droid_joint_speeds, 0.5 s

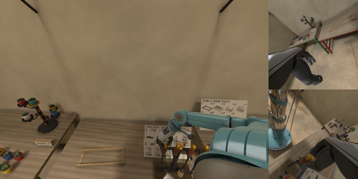R joints -35 65 7 101 86 -52 -62, 246 -445 1074, -11 -17 -98, 53 82 -20, 19, tips 14 28 124, 21 64 125, 4 60 125. L joints -63 33 12 104 48 -8 -13, 95 419 983, 0 0 -100, -100 0 0, 49, tips 15 -15 124, 21 -79 126, 4 -79 125. Torso joints 627. Base. Head -41 33. Camera 79 -58 1706, 64 -55 -54, -65 -76 0

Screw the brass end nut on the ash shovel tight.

[-0.05, -0.75, 0.34, 0.45, -1.61, -0.25, 2.49, 0.96, 0.000, 0.000, 0.000, 0.000, 0.000, 0.000, 0.000, 0.000, 0.000, 0.01, 0.00, 0.00, -0.01, 0.00, 0.00, 0.00, 0.49, 0.000, 0.000, 0.000, 0.000, 0.000, 0.000, 0.000, 0.000, 0.000, 0.001, 0.000, 0.000, 0.000, 0.00, 0.00]
